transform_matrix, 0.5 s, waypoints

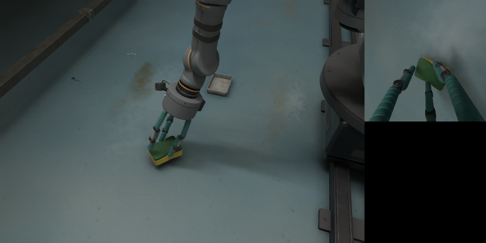R 624 265 64, 30 32 -90, 33 -92 -22, 58. Camera 371 770 756, 24 -65 -72, -95 -33 -2
matrix: 0.895 0.329 0.302 0.624 0.228 -0.918 0.325 0.265 0.384 -0.222 -0.896 0.064; gripper: 0.058

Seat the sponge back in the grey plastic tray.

matrix: 0.892 0.339 0.299 0.635 0.238 -0.915 0.325 0.255 0.384 -0.219 -0.897 0.077
